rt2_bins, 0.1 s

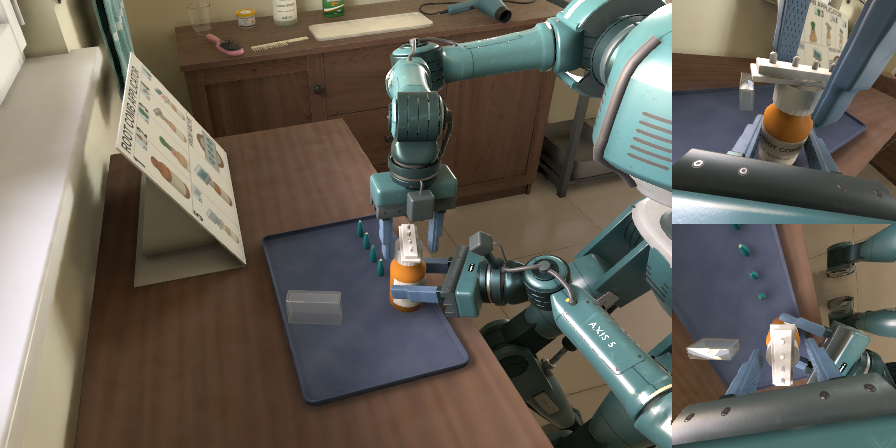R 433 15 117, 0 0 -100, -100 -5 0, 59. L 438 14 51, 84 -48 -25, -50 -87 0, 52. Base. Camera 608 638 637, -9 -80 -59, -99 14 -4

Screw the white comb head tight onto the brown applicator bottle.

0 128 128 133 128 128 133 117 128 128 128 128 128 128 146 128 128 128
